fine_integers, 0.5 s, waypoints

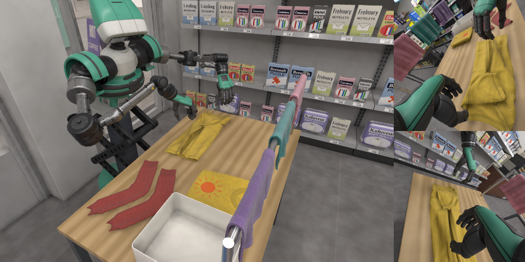R 452 -34 125, 1 0 -100, 63 78 0, 40, tips 15 19 124, 21 74 125, 4 74 125, -12 75 122, -28 77 109. L 538 214 119, -1 0 -100, -63 78 0, 40, tips 15 -19 124, 21 -75 125, 4 -74 126, -13 -75 121, -28 -77 109. Base. Camera 951 -848 666, -39 74 -55, 89 46 -2
45177,-3393,12512,10513,29555,45,3988,1516,1947,12414,2093,7434,12537,388,7435,12549,-1249,7473,12165,-2767,7691,10925,53832,21377,11855,10507,-29536,-6,4027,1466,-1919,12424,2136,-7454,12517,381,-7439,12551,-1303,-7494,12145,-2762,-7701,10897,0,0,0

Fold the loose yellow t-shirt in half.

44569,-10844,11012,5176,30906,23,4169,1505,1774,12413,2096,7624,12538,386,7627,12553,-1250,7616,12165,-2766,7789,10924,56037,6460,11861,6337,-30738,-21,4113,1461,-1777,12423,2137,-7601,12518,378,-7631,12555,-1203,-7594,12145,-2766,-7890,10898,-16,-2,0
